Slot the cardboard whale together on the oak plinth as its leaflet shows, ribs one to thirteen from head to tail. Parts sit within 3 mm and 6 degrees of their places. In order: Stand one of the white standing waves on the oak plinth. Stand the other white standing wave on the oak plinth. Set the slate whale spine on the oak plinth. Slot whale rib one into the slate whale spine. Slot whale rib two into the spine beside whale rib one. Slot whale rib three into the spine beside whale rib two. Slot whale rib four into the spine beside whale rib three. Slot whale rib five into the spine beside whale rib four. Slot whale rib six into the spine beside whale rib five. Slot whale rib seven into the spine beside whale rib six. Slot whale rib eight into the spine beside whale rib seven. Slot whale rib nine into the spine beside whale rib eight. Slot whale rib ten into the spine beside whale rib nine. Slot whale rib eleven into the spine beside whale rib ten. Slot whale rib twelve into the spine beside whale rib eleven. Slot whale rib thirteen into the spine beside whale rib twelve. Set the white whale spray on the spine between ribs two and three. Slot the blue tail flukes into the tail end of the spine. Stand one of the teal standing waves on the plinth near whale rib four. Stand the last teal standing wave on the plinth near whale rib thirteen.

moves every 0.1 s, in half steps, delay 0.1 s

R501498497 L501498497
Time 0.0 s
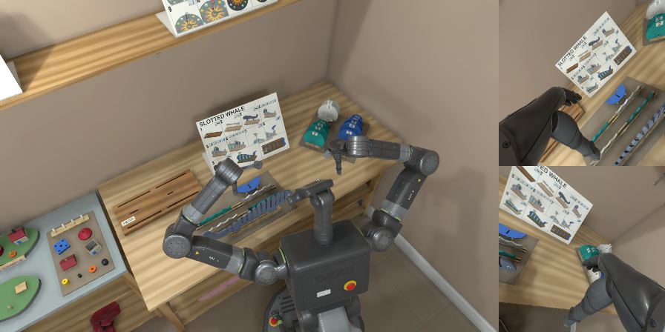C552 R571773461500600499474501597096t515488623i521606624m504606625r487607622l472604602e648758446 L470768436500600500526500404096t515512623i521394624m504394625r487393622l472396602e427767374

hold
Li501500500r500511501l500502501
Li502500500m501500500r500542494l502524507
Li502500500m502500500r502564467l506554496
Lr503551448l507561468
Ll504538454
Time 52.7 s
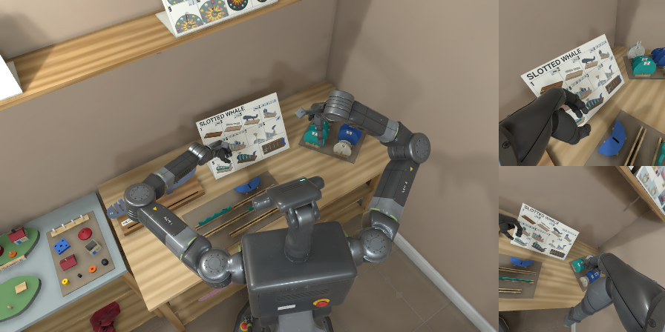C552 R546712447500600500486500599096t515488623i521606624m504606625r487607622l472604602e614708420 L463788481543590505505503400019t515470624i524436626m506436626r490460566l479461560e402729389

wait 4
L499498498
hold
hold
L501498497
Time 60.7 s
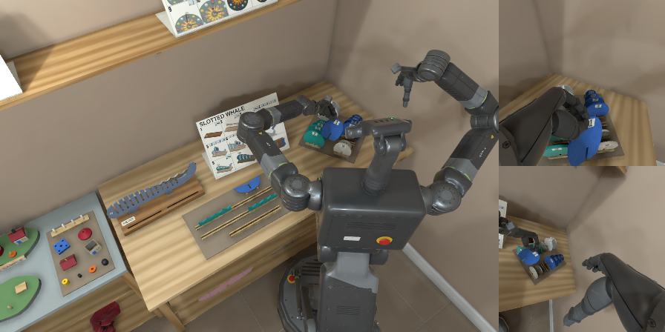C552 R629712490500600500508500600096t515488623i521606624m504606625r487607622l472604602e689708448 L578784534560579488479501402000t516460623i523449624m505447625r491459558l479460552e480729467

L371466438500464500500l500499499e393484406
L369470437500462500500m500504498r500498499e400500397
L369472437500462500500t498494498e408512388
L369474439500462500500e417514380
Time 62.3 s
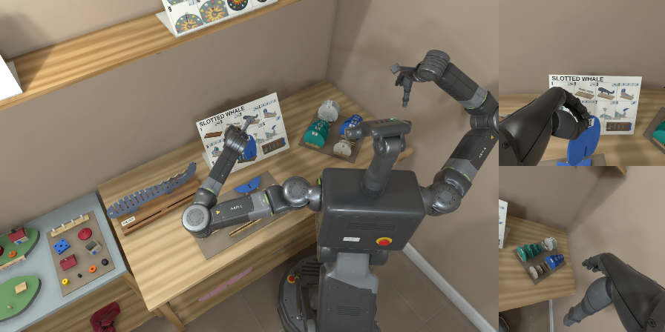C552 R628712490500600500508500600096t515488623i521606624m504606625r487607622l472604602e689708449 L475765488541578546573501432000t516460623i523450624m506447624r490457556l478458551e449750375

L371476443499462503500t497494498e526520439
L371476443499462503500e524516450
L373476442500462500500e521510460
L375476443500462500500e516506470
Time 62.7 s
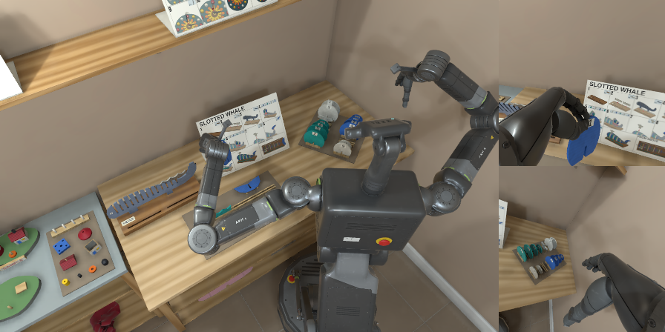C552 R628712490500600500508500600096t515488623i521606624m504606625r487607622l472604602e689709449 L449760477528579555588501453000t516460623i523450624m506447624r490457556l478458551e454753365

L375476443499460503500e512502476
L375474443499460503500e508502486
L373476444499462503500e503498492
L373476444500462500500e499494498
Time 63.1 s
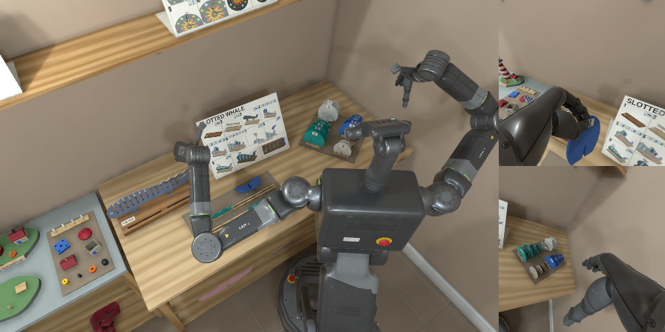C552 R628712489500600500508500600096t515488623i521606624m504606625r487607622l472604602e690708448 L423756466513579560597501478000t516460623i523450624m506447624r490457556l478458551e456754361

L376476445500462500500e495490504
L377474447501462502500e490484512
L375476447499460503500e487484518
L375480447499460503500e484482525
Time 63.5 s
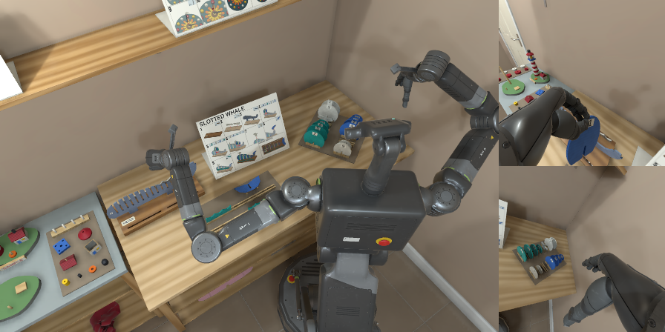C552 R628712489500600500508500600096t515488623i521606624m504606625r487607622l472604602e689709449 L397751454497579562600501503000t516460623i523450624m506447624r490457556l478458551e454751363

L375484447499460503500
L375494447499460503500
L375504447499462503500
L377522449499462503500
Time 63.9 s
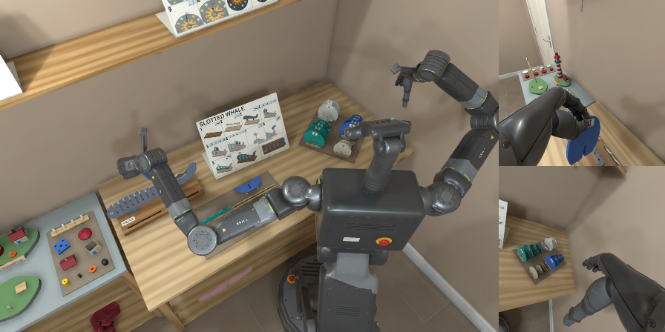C552 R628712489500600500508500600096t515488623i521606624m504606625r487607622l472604602e690709448 L372750443481579558596501529000t516460623i523450624m506447624r490457556l478458551e451747369

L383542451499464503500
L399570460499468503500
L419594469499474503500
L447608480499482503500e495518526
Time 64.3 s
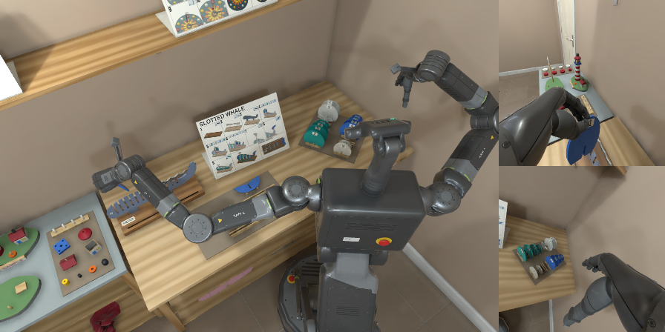C552 R628712489500600500508500600096t515488623i521606624m504606625r487607622l472604602e690709448 L349760433469579552587502550000t516460623i523450624m506447624r490457556l478458551e448745377

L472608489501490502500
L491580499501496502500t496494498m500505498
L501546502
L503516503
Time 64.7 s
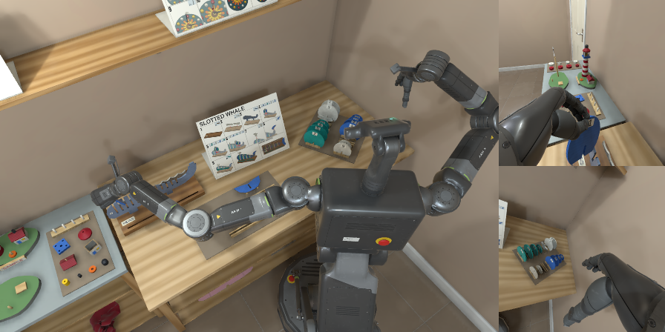C552 R628712489500600500508500600096t515488623i521606624m504606625r487607622l472604602e690709448 L343779431465579551584502555000t515460623i523449624m506446624r490457556l478458551e448748378

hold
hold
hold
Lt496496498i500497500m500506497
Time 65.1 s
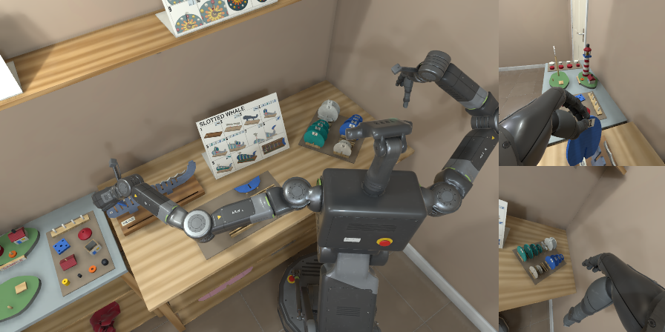C552 R629712489500600500508500600096t515488623i521606624m504606625r487607622l472604602e689708449 L343779430464579550583503555000t516459623i523449624m506446625r490457556l478458551e448749378

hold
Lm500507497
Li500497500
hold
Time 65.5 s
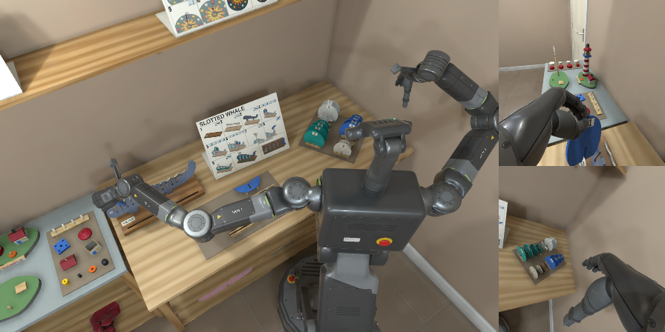C552 R628712489500600500508500600096t515488623i521606624m504606625r487607622l472604602e689708449 L343780430464579550583503555000t516459623i524446624m506446624r490457556l478458551e448749378

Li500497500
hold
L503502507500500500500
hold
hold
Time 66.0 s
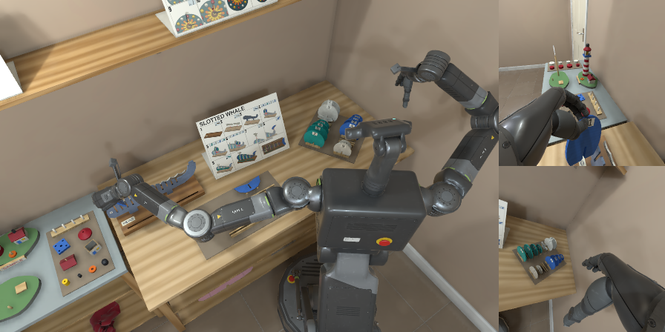C552 R628712489500600500508500600096t515488623i521606624m504606625r487607622l472604602e689708449 L343780430464579550583503555000t516458622i524443624m507445625r490457556l478458551e448749379

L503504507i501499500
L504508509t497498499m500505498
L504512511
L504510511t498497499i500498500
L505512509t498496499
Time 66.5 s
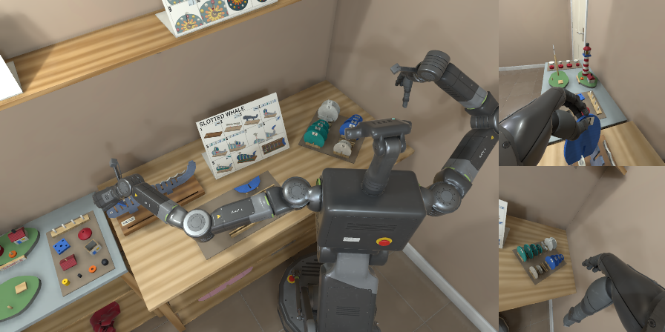C552 R628712489500600500508500600096t515488623i521606624m504606625r487607622l472604602e690708448 L343781431464579550583503555002t515460623i525441624m507445625r490457556l478458551e448749379

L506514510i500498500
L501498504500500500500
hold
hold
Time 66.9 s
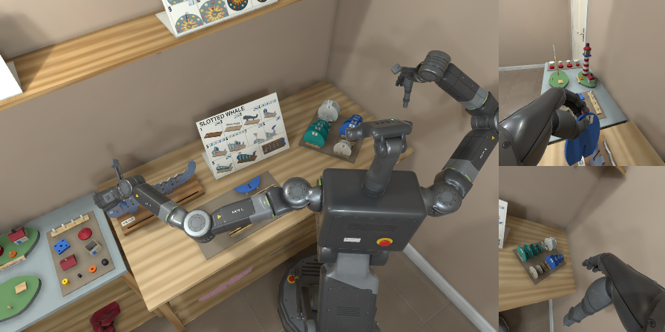C552 R628712489500600500508500600096t515488623i521606624m504606625r487607622l472604602e689708449 L343781431463578550583503556003t516459623i525438624m507445625r490457556l478458551e448749379

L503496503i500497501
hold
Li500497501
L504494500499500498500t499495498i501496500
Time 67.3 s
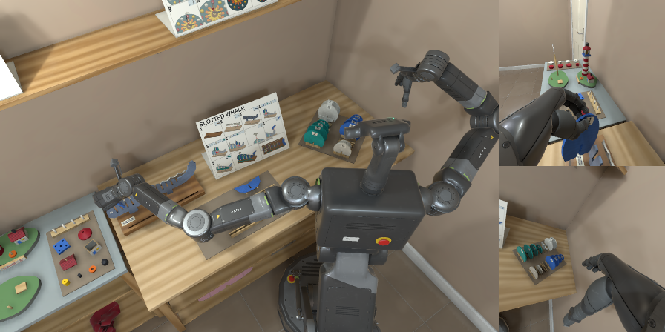C552 R628712490500600500508500600096t515488623i521606624m504606625r487607622l472604602e690709448 L343781431464578550583503556005t515460623i525435625m507445625r490457556l478458551e448749378

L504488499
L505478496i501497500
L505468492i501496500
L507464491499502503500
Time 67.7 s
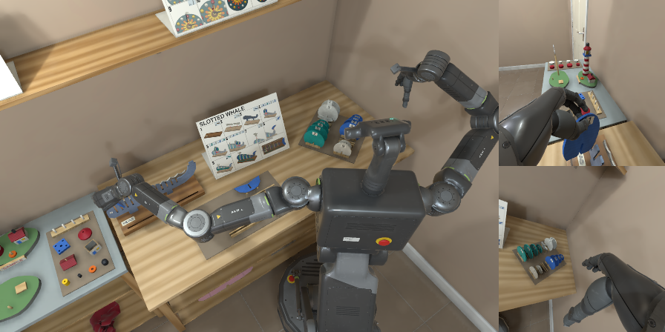C552 R628712490500600500508500600096t515488623i521606624m504606625r487607622l472604602e690709448 L343779430464579550583502556007t515460623i526431625m507445625r490457556l478458551e449748377

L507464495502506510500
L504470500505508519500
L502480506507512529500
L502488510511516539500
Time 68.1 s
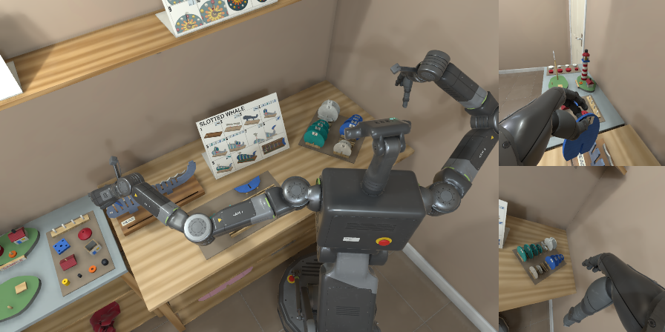C552 R628712489500600500508500600096t515488623i521606624m504606625r487607622l472604602e690709448 L344773429460575553585508553008t515460623i527428625m507445625r490457556l478458551e450750372

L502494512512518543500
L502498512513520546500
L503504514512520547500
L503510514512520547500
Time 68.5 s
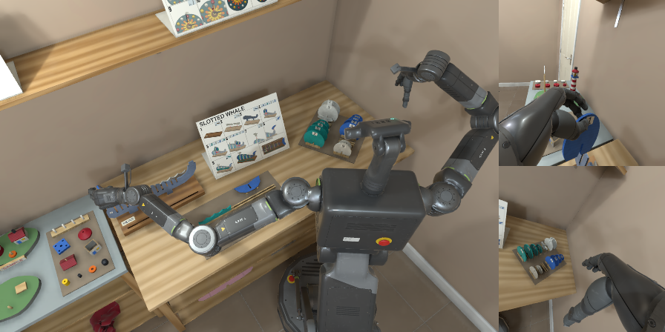C552 R628712489500600500508500600096t515488623i521606624m504606625r487607622l472604602e690709448 L343771431447556564585530543008t515460623i527428625m507445625r490457556l478458551e455761368

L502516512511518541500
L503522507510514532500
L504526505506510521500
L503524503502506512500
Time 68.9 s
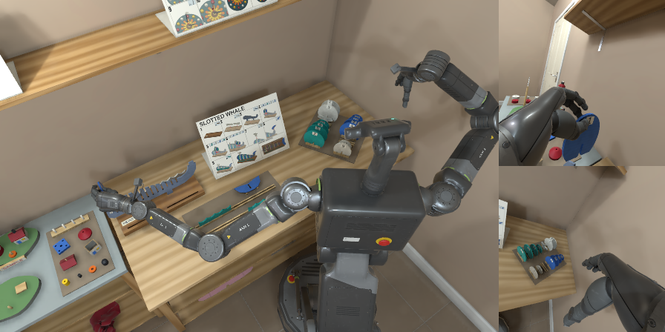C552 R628712489500600500508500600096t515488623i521606624m504606625r487607622l472604602e690709448 L343775434443537573579548537008t515460623i527428625m507445625r490457556l478458551e460776374

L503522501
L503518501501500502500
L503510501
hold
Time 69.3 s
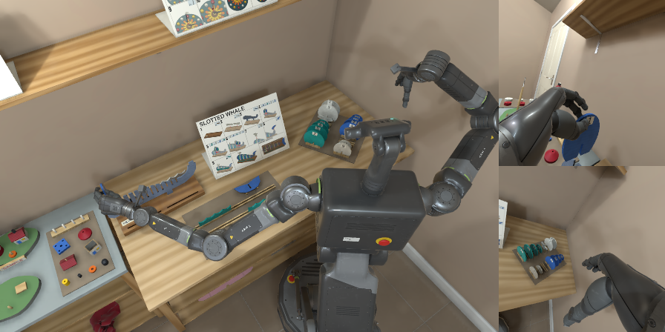C552 R628712489500600500508500600096t515488623i521606624m504606625r487607622l472604602e690709448 L343779434443535575578551536008t515460623i527428625m507445625r490457556l478458551e461780377

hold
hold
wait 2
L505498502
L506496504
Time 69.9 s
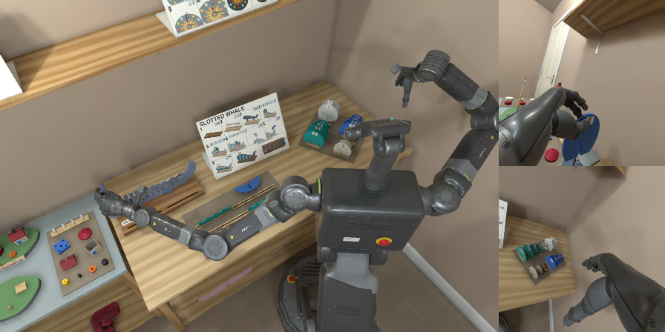C552 R628712489500600500508500600096t515488623i521606624m504606625r487607622l472604602e690708448 L343779434443535575578551536008t515460623i527428625m507445625r490457556l478458551e461780377

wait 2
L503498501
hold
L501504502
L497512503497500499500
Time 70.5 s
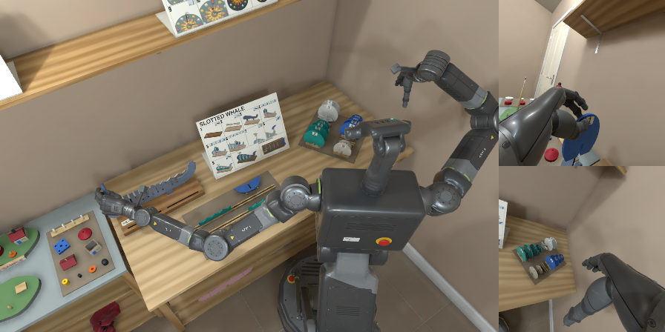C552 R628712489500600500508500600096t515488623i521606624m504606625r487607622l472604602e690708448 L343779434443535575578551536008t515460623i527428625m507445625r490457556l478458551e461780377

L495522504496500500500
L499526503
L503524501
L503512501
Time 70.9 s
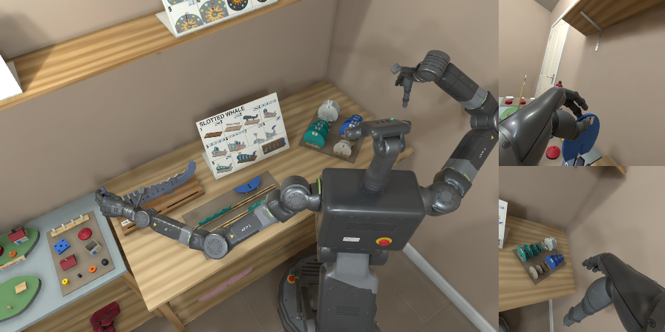C552 R628712489500600500508500600096t515488623i521606624m504606625r487607622l472604602e690708448 L343784434443536574578551535008t515460623i527428625m507445625r490457556l478458551e461781379

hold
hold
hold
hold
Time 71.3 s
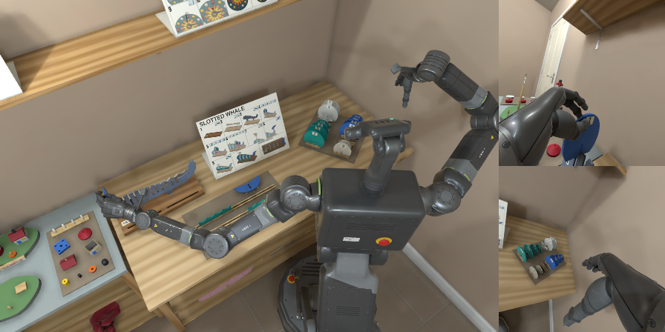C552 R628712489500600500508500600096t515488623i521606624m504606625r487607622l472604602e690708448 L342786434443536574578551535008t515460623i527428625m507445625r490457556l478458551e461782380

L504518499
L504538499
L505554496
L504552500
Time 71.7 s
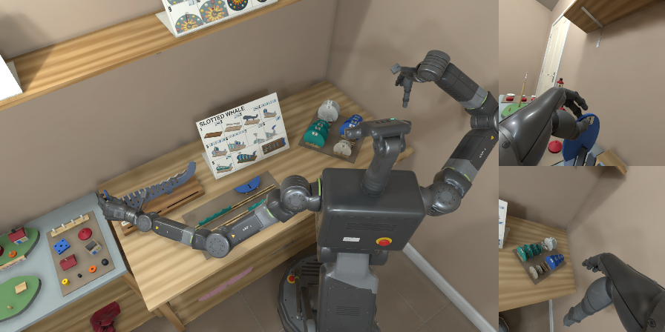C552 R628712489500600500508500600096t515488623i521606624m504606625r487607622l472604602e690708448 L343791434443536574578551535008t515460623i527428625m507445625r490457556l478458551e462783381

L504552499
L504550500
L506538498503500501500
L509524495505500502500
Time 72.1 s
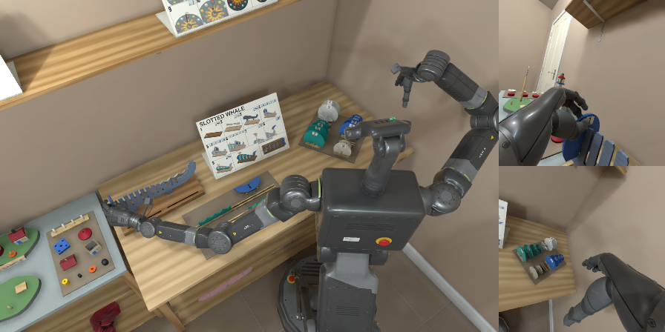C552 R628712490500600500508500600096t515488623i521606624m504606625r487607622l472604602e690708448 L343802433443536574578551535008t515460623i527428625m507445625r490457556l478458551e463787388

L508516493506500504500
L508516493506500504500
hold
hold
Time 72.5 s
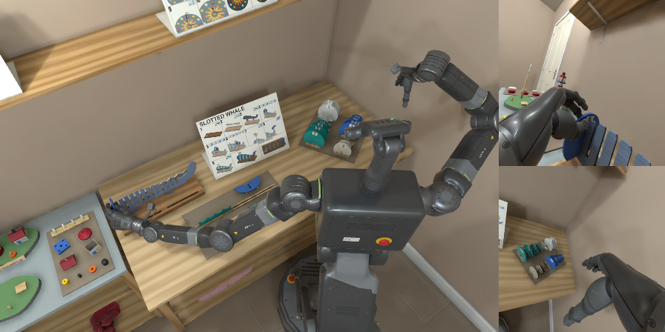C552 R628712489500600500508500600096t515488623i521606624m504606625r487607622l472604602e690708448 L344805432442532575577552537008t516460623i527428625m507445625r490457556l478458551e464788390

L503498501
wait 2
Lt499498499m500503499
Lt500499500m500501500
Lt500501500i500499500m500499500
Lt500502500i500498500m500498500
Li500498500
Li500499500
